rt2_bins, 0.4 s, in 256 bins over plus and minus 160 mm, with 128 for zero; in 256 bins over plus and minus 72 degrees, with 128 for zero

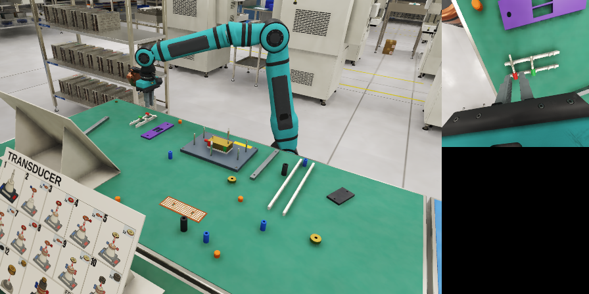R 146 -669 875, 1 0 -100, 93 -36 1, 17. Camera 1453 -149 1460, -86 -11 -50, -16 99 6

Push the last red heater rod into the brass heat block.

0 126 125 123 128 128 128 216
